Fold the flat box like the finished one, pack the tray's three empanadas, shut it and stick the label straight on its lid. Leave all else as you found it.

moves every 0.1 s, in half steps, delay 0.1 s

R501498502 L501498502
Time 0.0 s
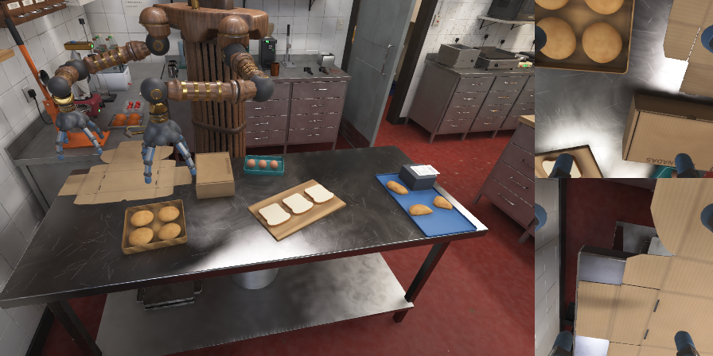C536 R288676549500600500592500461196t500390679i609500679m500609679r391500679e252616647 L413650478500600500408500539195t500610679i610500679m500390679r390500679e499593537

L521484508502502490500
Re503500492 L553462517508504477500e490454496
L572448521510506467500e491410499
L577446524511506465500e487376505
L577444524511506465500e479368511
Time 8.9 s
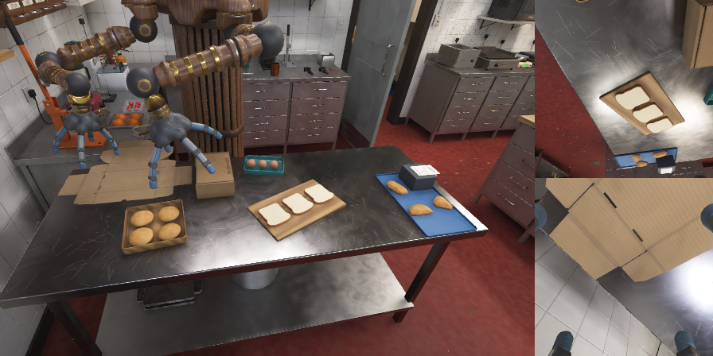C536 R320659510483598494527499404196t500390679i609500679m500609679r391500679e260594590 L441630451532594506432519571195t500637659i638500662m500362662r362500662e503543505

R520510516497534503500e511488476 L467536499499512509500
R522510515495534504500e511480474 L467536499499512509500
R522508515495534504500e513486475 L464536498500514511500
R522508517495536504500e513486475 L464534498500514511500
R520510517495536504500e514480472 L465534500499512509500
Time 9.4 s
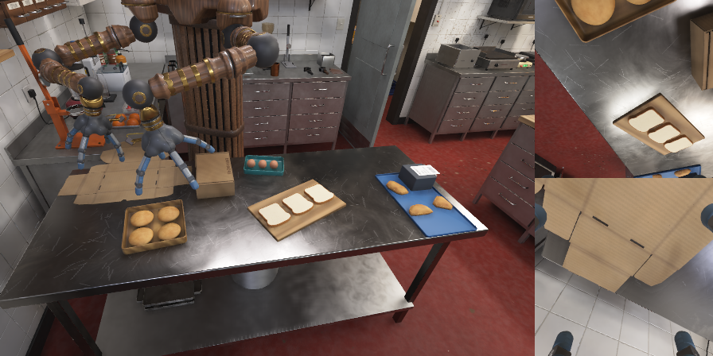C536 R325662514477597497494496400196t500390679i609500679m500609679r391500679e263589585 L430641450525597503441513580195t500637659i638500662m500362662r362500662e500551503

R520510516495534504500e517490473 L465534500499512509500
R522510515495534504500e516482471 L465536500499512509500
R522512517495534504500e518484471 L464536498499514509500
R522508515495534504500e518492475 L466534497500514511500
R520510516497534503500e519484472 L465534500500512511500
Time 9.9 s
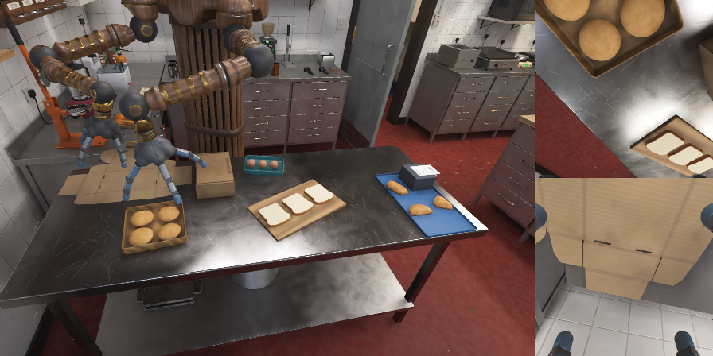C536 R331665518472596501460489409196t500390679i609500679m500609679r391500679e266585578 L420651449517599501450508586195t500637659i638500662m500362662r362500662e496559501

R520510516497536503500e518488475 L465534500499512509500
R522510515495536504500e519504479 L465536500499512509500
R522510517495534504500e518492477 L464534498499512509500
R520510517495534504500e521484474 L465534500499514509500
R520510516495534504500 L465534500499514509500
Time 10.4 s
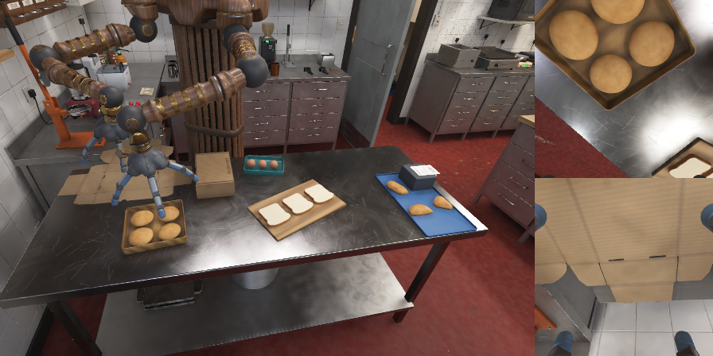C536 R337669522470595507432484428196t500390679i609500679m500609679r391500679e271582571 L410662448509600500461503592195t500637659i638500662m500362662r362500662e491567500

R520510516495534504500 L465536500500512511500
R522510515495534504500e521496478 L464534498500512511500
R515506511497526503500e519474474 L476524499499510507500
R507500506e508484488 L489508500
L499500503
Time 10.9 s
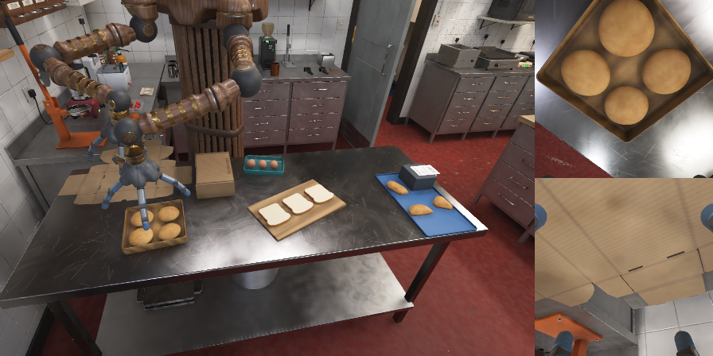C536 R342671526468594513414478453196t500390679i609500679m500609679r391500679e276580566 L400671447500600500472500596195t500637659i638500662m500362662r362500662e487575500

hold
hold
hold
R506524498494500485500 L502522506500498500500
R513550495487500471500 L502546510
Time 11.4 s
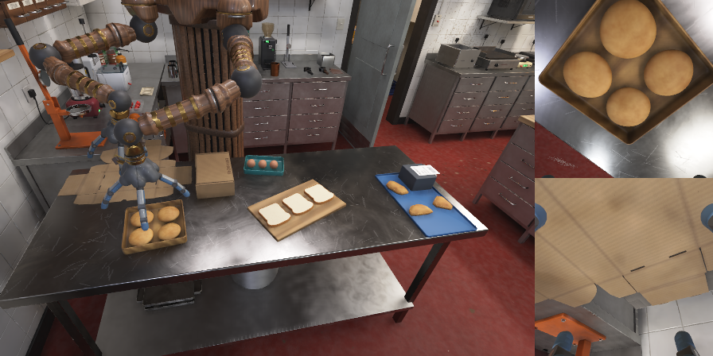C536 R342671526469594513414478454196t500390679i609500679m500609679r391500679e276580566 L400671447500600500472500596195t500637659i638500662m500362662r362500662e487575500

R514560496486500467500 L498554512500498500500e484534503
R512560497486500467500 L498552510e481528502
R510566498486500473500e474556557 L502558510e482534503
R508572499490500481500e488554542 L503564507500498500500e481542506
R506564499e499544524 L502558504e478540505
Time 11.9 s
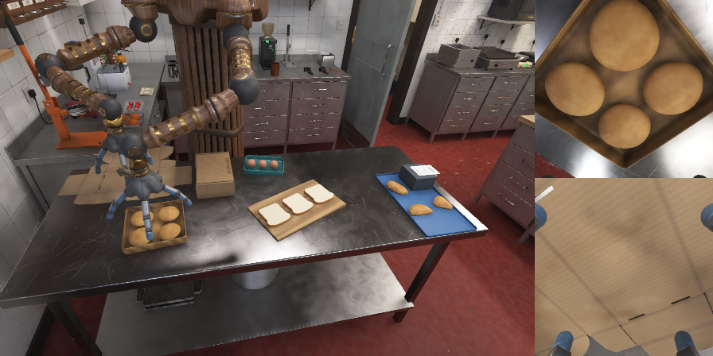C536 R346688524495600502411497455196t500390679i609500679m500609679r391500679e267594581 L400686449500600500471500596195t500637659i638500662m500362662r362500662e485583501

R503552501498500496500e507532510 L501550502e480534504
R500536500 L503542501e483528505
R499524503 L502532504e484524504
R502512504 L500516504
hold
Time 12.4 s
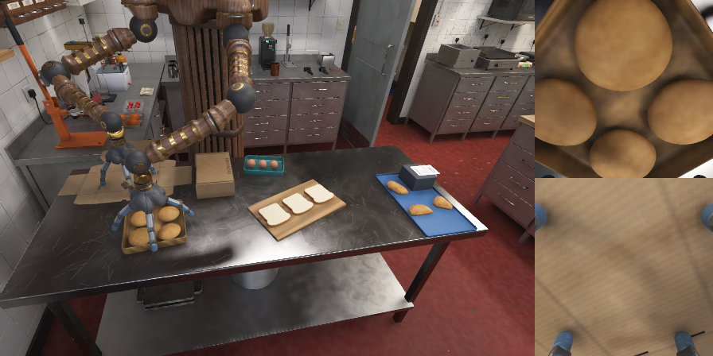C536 R347701523500600501411500455196t500390679i610500679m500610679r391500679e267602585 L400700449500600501470499595195t500637659i638500662m500362662r362500662e482591502

hold
Lt500497503i497500501m500503501r503500501
Lt500491508i490500505m500510505r510500505
Lt500488510i487500507m500513507r513500507
L501498502t500489509i487500508m500513508r513500508
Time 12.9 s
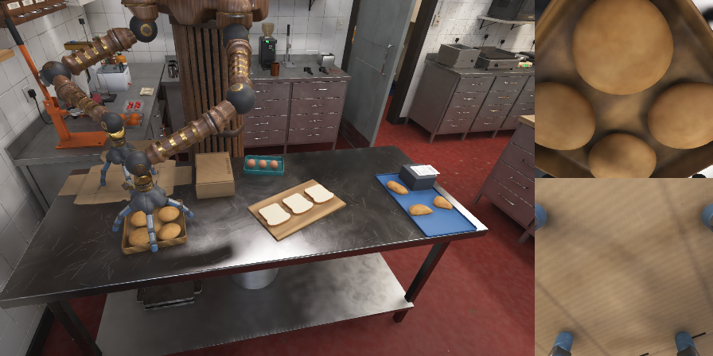C536 R347701523500600500411500455196t500390679i610500679m500610679r390500679e267602585 L400701449500600500470500595195t500634662i634500663m500366664r366500663e482592503

Lt500489508i490500507m500510507r510500507
Lt500490507i488500508m500512508r512500508
Lt500491506i488500508m500499499r505500503
Lt500491505i496500502r499500499
Rr500499500 Lt500502498i496500501m500507503r506500502
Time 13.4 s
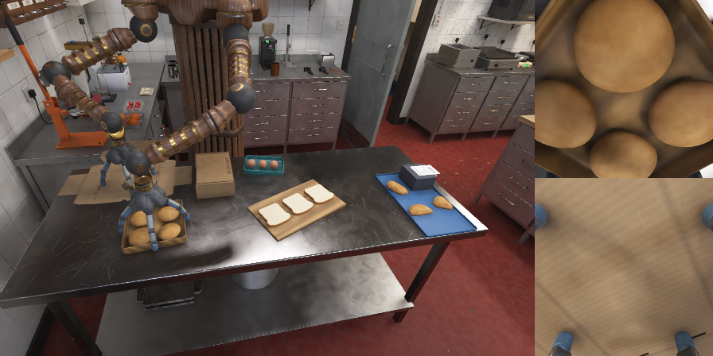C536 R347701523500600500411500455196t500390679i610500679m500610679r390500679e267602585 L400701449500600500470500595195t500618675i620500673m500377671r378500672e482591503

Lt500500499i491501503m500515508r513500506
Ri500499500 Lt500497500i487501505m500521509r518500508
Rm500499500 Lt500495501m500517507r516499507
Lt500495502i487498505m499515506
Lt500495502m499513506
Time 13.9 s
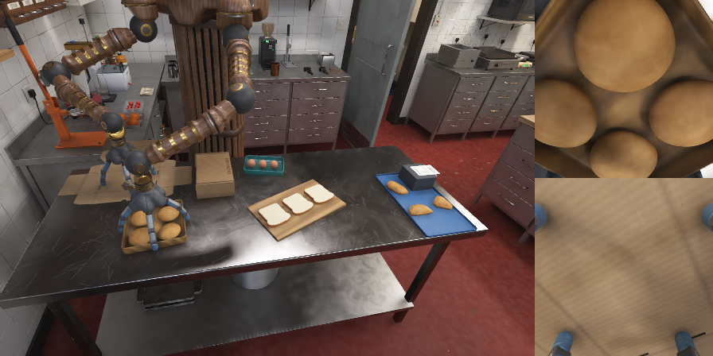C536 R347701523500600500411500455196t500390679i610500679m500610679r390500679e267602585 L400701449501600500470501595195t500618673i619501673m501380672r379501672e482591503

Rm500499501
Li488498505
hold
L503500503
R499506503 L517500504
R499508503 L534500503
R501508502 L557500502
L574500501e554498510
